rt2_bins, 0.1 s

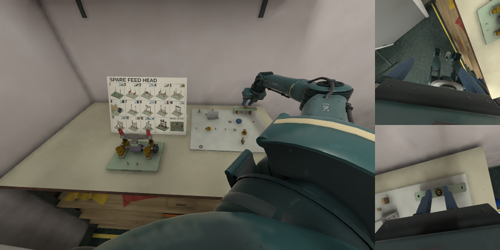R 355 -798 926, 30 -29 -91, -71 -70 -1, 29. L 305 177 1164, 0 0 -100, 0 -100 0, 110. Base. Head -42 40. Camera 93 -57 1330, 57 -51 -64, -67 -74 0

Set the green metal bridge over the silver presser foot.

0 128 128 125 128 128 128 188 128 128 128 128 128 128 0 128 128 128 128 128
